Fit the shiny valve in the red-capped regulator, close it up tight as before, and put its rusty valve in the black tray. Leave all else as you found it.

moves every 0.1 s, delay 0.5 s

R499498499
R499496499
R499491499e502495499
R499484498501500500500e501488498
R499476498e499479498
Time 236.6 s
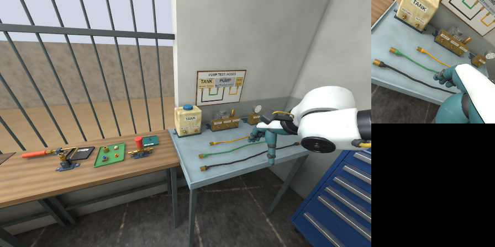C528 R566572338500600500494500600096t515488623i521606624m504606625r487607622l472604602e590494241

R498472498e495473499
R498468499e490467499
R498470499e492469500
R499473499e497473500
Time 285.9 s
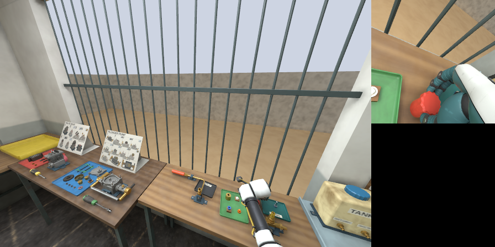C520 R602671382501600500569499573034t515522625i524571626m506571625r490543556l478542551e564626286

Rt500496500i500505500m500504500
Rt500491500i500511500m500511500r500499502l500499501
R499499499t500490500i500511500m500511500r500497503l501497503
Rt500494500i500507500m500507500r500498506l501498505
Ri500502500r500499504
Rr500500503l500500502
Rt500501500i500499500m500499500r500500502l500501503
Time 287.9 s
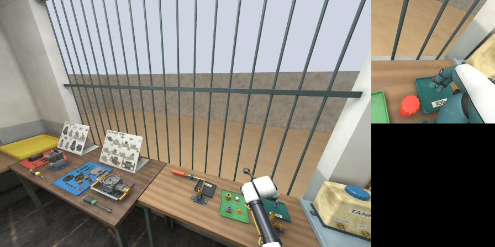C521 R602652372497597523591494541056t515511625i524582626m506582626r490540566l478539559e568632275

hold
R500499498
hold
hold
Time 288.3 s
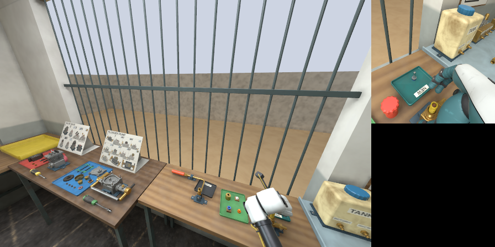C520 R603647357501590544600497504056t515511625i524582626m506582626r490540566l478539559e571637260

hold
hold
hold
R498498500
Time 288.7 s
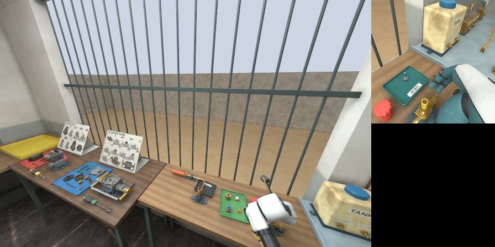C520 R603647352503587549600500494056t515511625i524582626m506582626r490540566l478539559e572638256

hold
hold
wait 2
Rt500497500i499504500m500495498
Rt500490501i497511501m499481489
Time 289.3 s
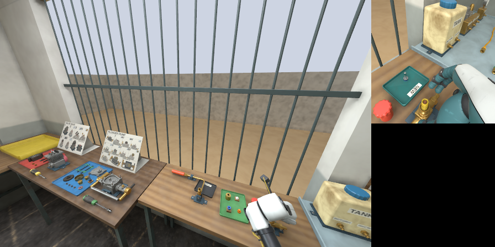C520 R603647352503587549600500494056t515511625i524582626m506582626r490540566l478539559e572638257

Rt500482500i495515500m499468471
Rt500480498i494519498m500468458
Ri494513497m501483464
Rt500493498m501494478
hold
Rm500499496
hold
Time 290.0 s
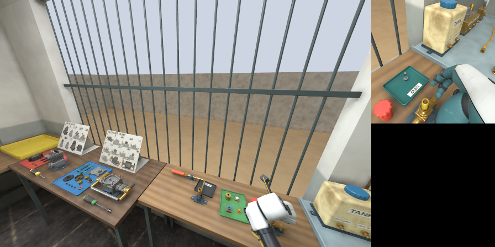C520 R603647352503587549600500494061t515502626i521593626m505562613r490540566l478539559e571638257

hold
hold
R503504502t500510502i500494501
R507510504t500517502i500488501
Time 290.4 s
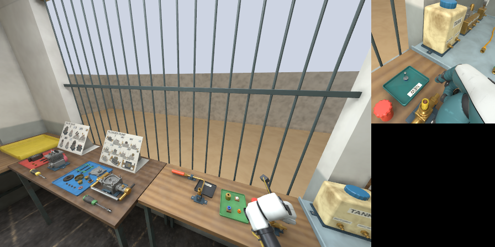C520 R603647352503587549600500494070t515488623i515603625m506544576r490540566l478539559e571638257

R510515505t500516501
R510515505t500511500
R508514504t500510500i500494499
R505513503t500513500i500491500
R502512501t500511500i500490500
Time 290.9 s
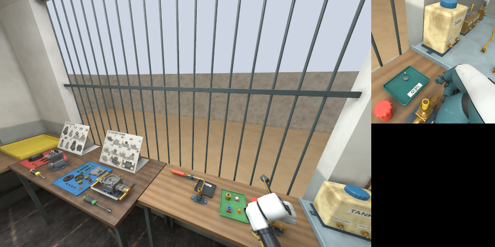C520 R604648353503587549600500494063t515493624i515598626m506544574r490540566l478539559e572638257

R500512500t500509500i500489500
R499511500t500501500i500490500
R499510500t500501500i500495500
R499505500t500499500
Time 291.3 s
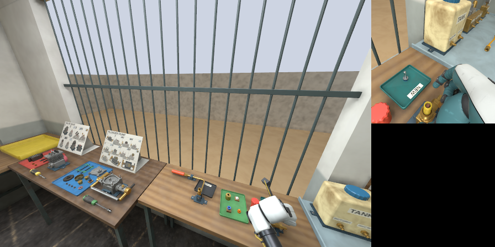C520 R607654355503587549600500494041t515509625i515587626m506544574r490540566l478539559e573637256

R499502499t500506499i500493499m500500499r500500499l501500500
Rt500503500i500498500m501500500r500501500
Rt500507499i500493499m500500499r500500499
Rt500499500i500502500m500500501r500500501
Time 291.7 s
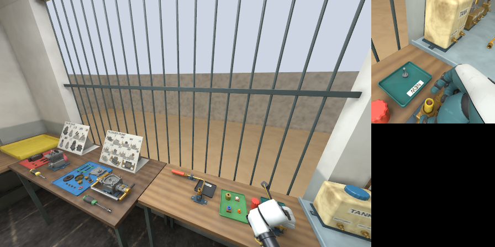C520 R608659355503587549600500494026t515519625i515576626m506544574r490540566l478539559e572638256

Rt500504500i500495500
Rt500503500
Rt500504500
Rt500504500i500494500
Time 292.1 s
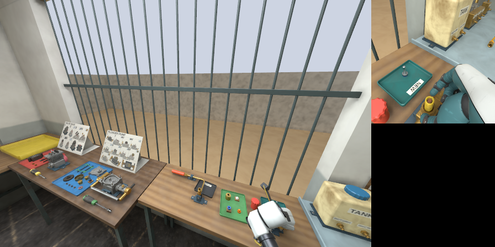C520 R608661355503587549600500494020t515522624i515571626m506544574r490540566l479539559e572638255

Rt500504500i500495500
Rt500504500i500494500
Rt500504500i501494500
Rt500504500i501494500
Rt500504500i501494500
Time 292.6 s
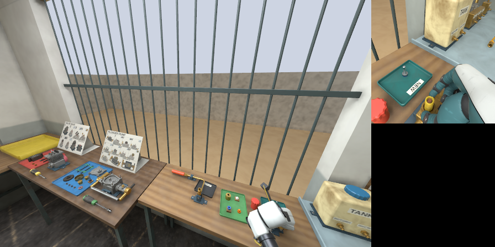C520 R608661355503587549600500494014t515526624i516566626m506543574r490540566l479539559e572638255

Rt500503499i500496498r500500499
Rt500507498i501492497m500500497r500500497l500500498
Rt501510497i502490496
R499494500m500500497r500500497l501500497
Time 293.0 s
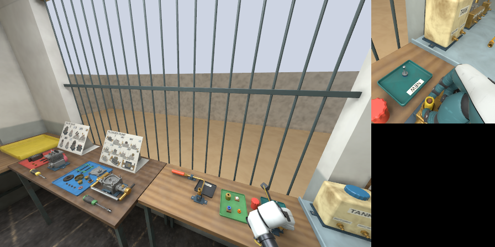C520 R608661355503587549600500494006t515530624i516560626m506544574r490540566l479539559e572638255

R499487500t501511497i501489497m500500497r500500497
R499480500m500500497r500500497l501501498
R499477499m500500497r500500497l500500498
R499478499
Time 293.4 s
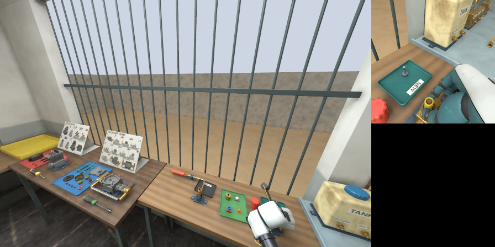C520 R608661355503587549600500494005t515531625i516558626m506544574r490540565l479539559e572638255

R499481499m500500497r500500497l500500498
R499486500
hold
Ri502490496m500500497r500501498l500501498
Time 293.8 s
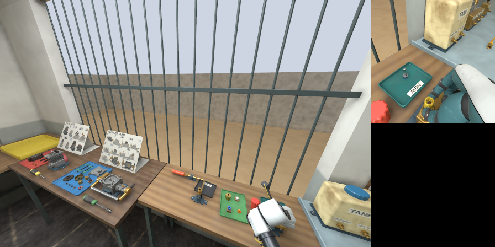C520 R608657355503587549600500494004t515532624i516557626m506544570r490540562l479539556e573638256

hold
R499498499
R501498498m500501498r499501499l500501499
R511498494
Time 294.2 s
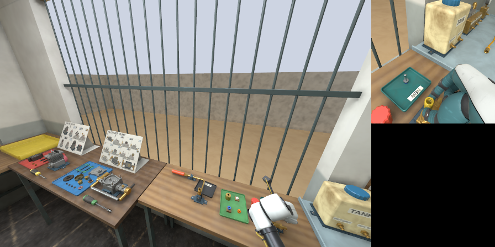C520 R608651355503587549600500494004t515531624i516557626m506544567r490540559l479540553e574637257

R524499490
R539501483r500502499
R550504478
R554509476
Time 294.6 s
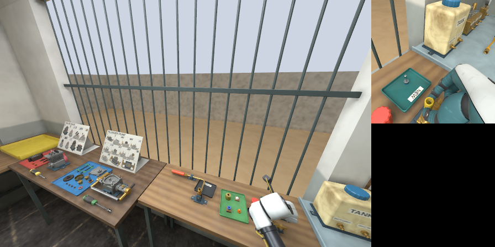C520 R608650355503587549600500494004t515531624i516557626m506544564r490541557l479541551e575636258

R552515477500501500500
R538527483
R524539489
R510546495
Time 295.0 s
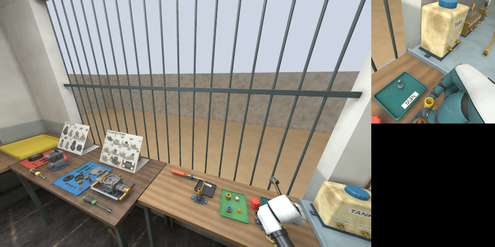C520 R616650352503587549600500494005t515531624i516557626m506545562r490542556l478542551e585633252

R502543499
R498533500
R498524500
R499516500
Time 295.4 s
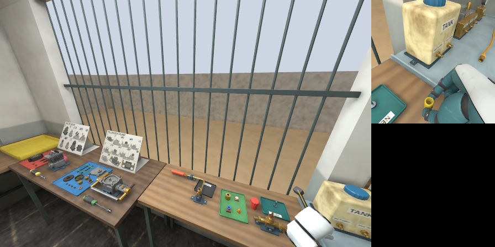C520 R635657344503587549600500493005t515531624i516557626m506545562r490543556l478542551e602620241

R499510500
R499505499
hold
hold
